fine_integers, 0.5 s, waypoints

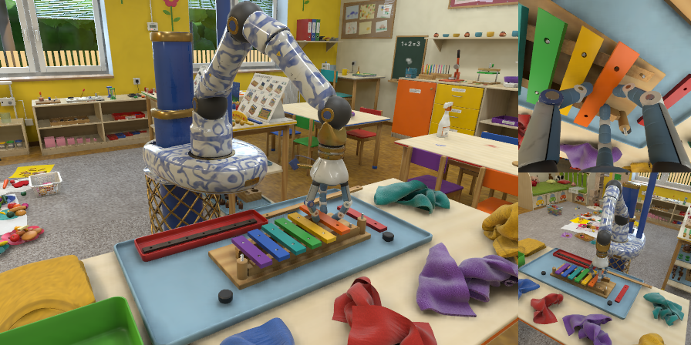R 558 -9 69, 0 -1 -100, 18 98 -1, 33, tips 0 -28 147, 18 11 146, -20 12 146. Base. Camera 1041 -669 466, -70 63 -34, 67 74 1
55764,-896,6856,-2827,-31256,132,3275,0,-2824,14716,1849,1135,14639,-1979,1207,14622,0,0,0

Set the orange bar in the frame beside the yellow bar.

55795,-913,5834,-2864,-31264,134,1786,0,-2164,14520,1625,683,14486,-1893,856,14516,-13,-7,0
